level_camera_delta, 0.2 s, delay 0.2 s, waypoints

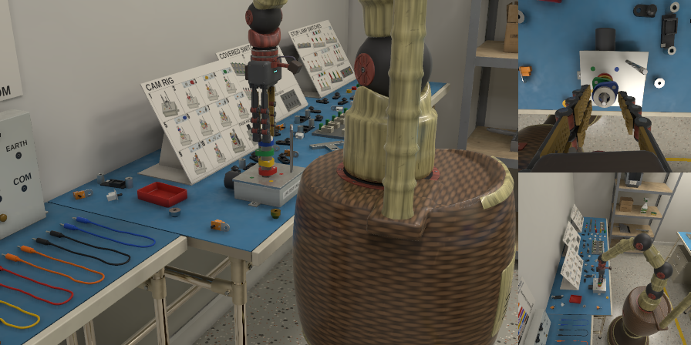R 8 441 1451, 0 100 -1, 43 1 90, 42. Base. Camera 615, -1 35 93, 100 2 0

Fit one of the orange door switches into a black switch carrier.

R493472501500500500500 B500500500
